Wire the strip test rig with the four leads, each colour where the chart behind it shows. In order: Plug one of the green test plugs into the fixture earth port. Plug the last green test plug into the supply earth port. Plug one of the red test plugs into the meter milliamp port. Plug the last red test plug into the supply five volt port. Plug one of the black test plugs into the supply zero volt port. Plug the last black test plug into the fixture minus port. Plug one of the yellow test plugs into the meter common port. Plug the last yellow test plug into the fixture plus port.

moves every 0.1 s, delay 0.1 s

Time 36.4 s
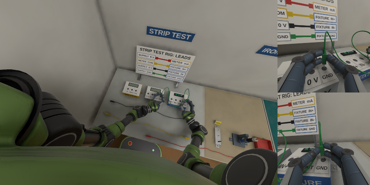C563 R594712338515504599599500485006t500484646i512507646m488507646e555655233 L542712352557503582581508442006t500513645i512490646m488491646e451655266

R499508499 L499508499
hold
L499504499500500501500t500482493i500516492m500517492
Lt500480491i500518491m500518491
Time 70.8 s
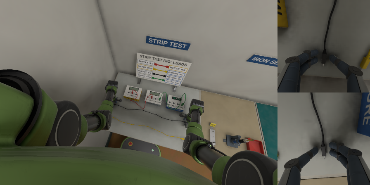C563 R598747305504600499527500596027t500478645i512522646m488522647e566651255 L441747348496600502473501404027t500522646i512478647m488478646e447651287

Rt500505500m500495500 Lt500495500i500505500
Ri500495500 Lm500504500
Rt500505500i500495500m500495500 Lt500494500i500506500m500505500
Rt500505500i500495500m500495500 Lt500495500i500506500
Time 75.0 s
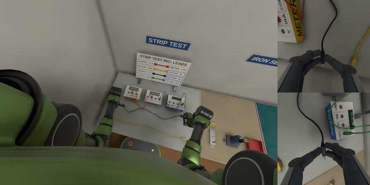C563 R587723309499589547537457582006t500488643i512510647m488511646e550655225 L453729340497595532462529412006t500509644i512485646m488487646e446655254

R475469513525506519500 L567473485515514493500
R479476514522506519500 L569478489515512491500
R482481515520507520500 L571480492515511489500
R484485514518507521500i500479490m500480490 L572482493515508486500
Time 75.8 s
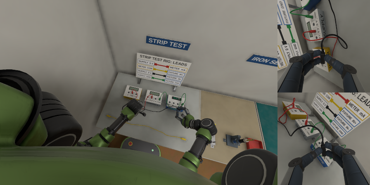C563 R572705319479547586572448546006t500488643i512510647m488511646e540653216 L501712332527573563457567440006t500509644i512485646m488487646e433653247

R490497508513510522500 L557487504513488466500
R492499507511510521500 L545490508511485464500
R494500507510510519500 L536492511509484463500
R498501508509510516500 L528494514506483463500
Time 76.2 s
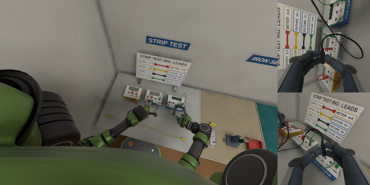C563 R568703323480527594588463529005t500488643i512510647m488511646e540653216 L522707334540548578494586450006t500509644i512485646m488487646e431653249

R500502509507509514500 L522496516503483463500
R503502511506509513500 L517497518502483462500
R505502514506508512500 L514498519501484462500
R507502516505508511500 L511498521500484462500
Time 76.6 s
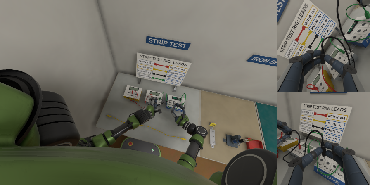C563 R568704327487515598596478516005t500488643i512510647m488511646e541653217 L530705339539526588542581458006t500509644i512485646m488487646e432653251

R509502518505508510500 L508499521499485462500
R509502521504508510500 L506500522498487462500
R511502523504507509500 L506502520498489462500t500478488m500523489
R509502524503506508500 L506502518498491465500
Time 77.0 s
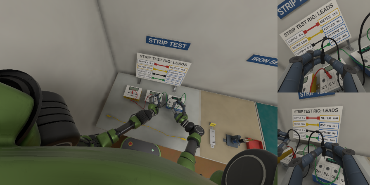C563 R571704333496507600599490505005t500488643i512510647m488511646e545654221 L533704347530512595580552469006t500509644i512485646m488487646e438654254

R509502522502504507500 L507502514498493469500
R506501518501503505500 L506501510498496476500
R504500513501502504500 L504500506498498483500
L502500503499499490500
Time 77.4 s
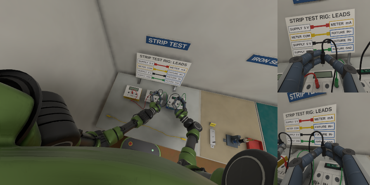C563 R575705341501504600600499499005t500488643i512510647m488511646e550655227 L536705353524505597596516476006t500509644i512485646m488487646e445655259

R500499502
Rt500520490m500479489
hold
L499499499
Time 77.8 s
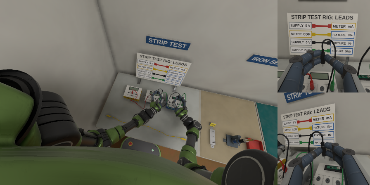C563 R575705343502504600600501498005t500488644i512510647m488511646e551655228 L536705354523504597597508477006t500509644i512485646m488487646e447655261

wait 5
R499499499 L499499499
hold
hold
hold
R499501499 L499502499
R499507499e500509500 L499508499e500509500
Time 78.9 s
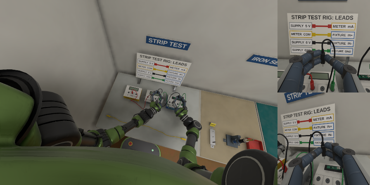C563 R575705343502504600600501498005t500488644i512510647m488511646e551655228 L536705354523504597597508477006t500509644i512485646m488487646e447655261

R499516500e500518500 L499516499e500518500
R499526500e500525501 L500525499e501525501
R500531499e502526503 L500531500e503526502
R500530499e502526503 L500530500e503526502
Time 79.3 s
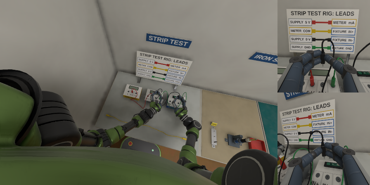C563 R575706343502504600600501498005t500488644i512510647m488511646e551654228 L536706354523504597597508477006t500509644i512485646m488487646e447654261

R500527499e500526501 L499528499e501526501
R499525499e500526499 L499524499e500526500
R499523499e499526498 L499523499e499526499
R499518499e497525496 L499518499e497526497
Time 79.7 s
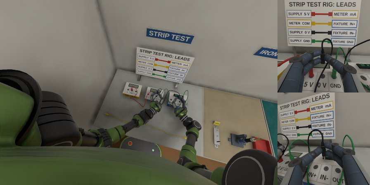C563 R575707343502504600600501498005t500488644i512510647m488511646e552654229 L536707354523504597597508477006t500509644i512485646m488487646e448654261

hold
Lt500476486m500521490
hold
hold
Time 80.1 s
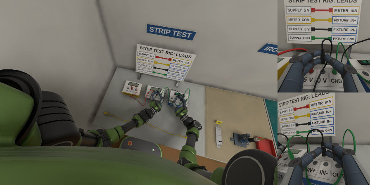C563 R575705343502504600600501498005t500488644i512510647m488511646e551655228 L536705354523504597597508477006t500509644i512485646m488487646e447655261

hold
R501504499 L500504500500500501500
R501508499500501501500 L500508500
R501510499 L500510500
R500510499 L500510499
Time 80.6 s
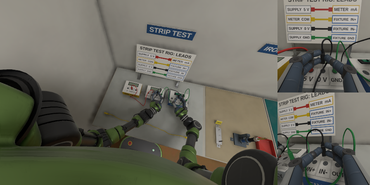C563 R576706343502504600600501498005t500488644i512510647m488511646e552655229 L536706354523504597597509477006t500509644i512485646m488487646e448655261

R500509499 L500508499
R499508499m500478488 L500508499
R499508500 L500508499
R499507500 L499508499
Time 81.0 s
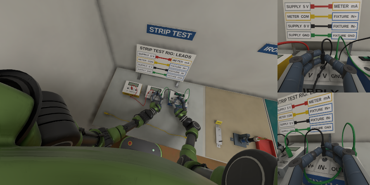C563 R576710343503504600600502497005t500488644i512510647m488511645e553655231 L536709354523504597597509477006t500509644i512485646m488487646e450655263

R500506499 L499506499
hold
hold
hold
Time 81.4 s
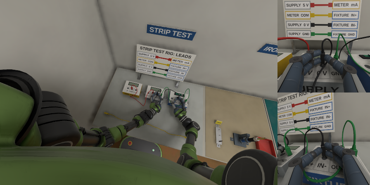C563 R576711343503503600600502497005t500488644i512510647m488511645e554655233 L536711354523503597597509477006t500509644i512485646m488487646e451655264

hold
R499500499
R499501499t500524487i500476488m500476486 L500501499t500473483i500523489m500524488
R499504499t500527484i500473486m500473484 L500504500t500469479i500527487m500527486
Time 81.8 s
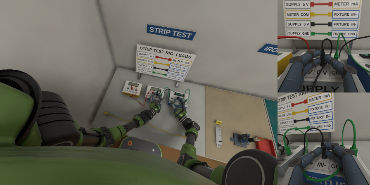C563 R576712343503504600600502497005t500488644i512510647m488511645e554655232 L536711354523504597597509477006t500509644i512485646m488487646e451655264

R499508499t500528484m500472483 L500508500m500528486
R499511499 L499512500t500469479
R499514499t500530481i500472484m500475487 L499514499
R499515499 L499515500
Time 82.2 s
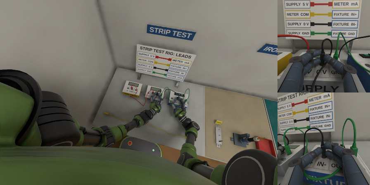C562 R576712344503503600600502497005t500488643i512510647m488510645e555655234 L537712355523503597597509477005t500508644i512485646m488486647e453655266

R500515500 L499514501
hold
L499512500
R499508500 L499508500
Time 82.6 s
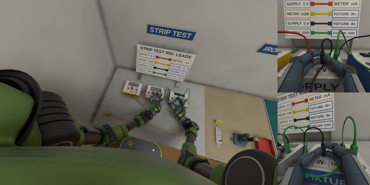C562 R577714345503502600600500497005t500488643i512510647m488511645e557655237 L537714356523501597597508477005t500507643i512484647m488486647e456654268

R499504499 L499504500
L499503500
R500504499
hold
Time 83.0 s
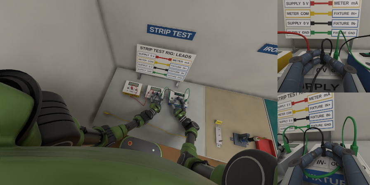C562 R576713344503503600600501497005t500488643i512510647m488511646e556655235 L537713355523503597597509477005t500507643i512484647m488486647e454655266

hold
R500501499 L500501499
R500498500500500500500t500529482m500475487 L500498499500500500500t500470480i500528486
R500499500t500521488i500480489m500482491 L500499499t500478487i500522490m500522490
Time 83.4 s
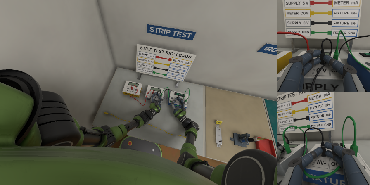C563 R576713343503504600600501497005t500488643i512510647m488511646e555655234 L537713354523503597597509477005t500507643i512485647m488486647e453655265

R500500499t500506498i500496497m500496498 L500500499t500495497i500509496m500508496
Rt500494502i500507500m500506501 Lt500508502i500500499m500499500
R500500498t500492502i500508500m500508501 L500500498t500510502i500499500m500498500
R500500495t500491502i500508500m500508501 L500499495t500510502m500498500
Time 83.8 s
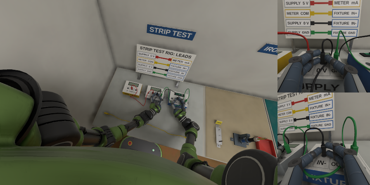C563 R576713343503504600600501497011t500486644i512514647m488513646e555655233 L536713354523503597597509477010t500511644i512484646m488485647e453655265

R500499491t500495501i500505500m500507501 L499499491m500498500
R499498482t500499500i500501500m500506500 L497498483
R499497473t500497500i500503500m500508500 L494496474t500507501i500497500m500496500
R498494464m500507500 L492493466t500506500i500495500m500495500
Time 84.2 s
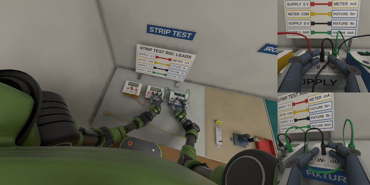C563 R576713339503504600600501497023t500479645i512519647m488521647e553655231 L536713350523503597597509477019t500519646i512483647m488483647e451655263

R499491462t500498500 L491491463t500504500
R498492472m500501500 L493493473t500501500
Rm500497500 L496496486
Rm500496500
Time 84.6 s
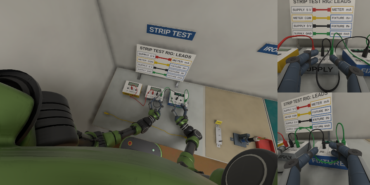C563 R576710329503504600600501497030t500477645i512522647m488526647e547654224 L533710340523503597597509477029t500524646i512478647m488478647e443655259

hold
hold
R500500499
hold
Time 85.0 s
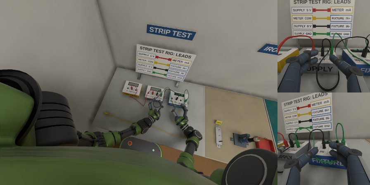C563 R575710328503503600600501497028t500477645i512522647m488522647e546654223 L533710339523503597597509477029t500523646i512478647m488478647e442655258

R499498499 L499498499
R499492499e500492500 L499492499e500492500
R500483499e500483500 L499483499e500483500
R500474499e499475499 L500474499e500475500
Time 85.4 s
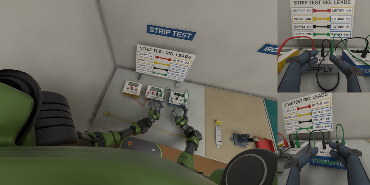C563 R575710328503503600600501497028t500477645i512522647m488522647e546655223 L533710339523503597597509477029t500523646i512478647m488478647e442655258

R500468499e497473497 L500468499e497473499
R499468499e497473497 L500468499e497474499
R499470500e498474498 L499470499e498474499
R499474500e500474500 L499474499e500474500
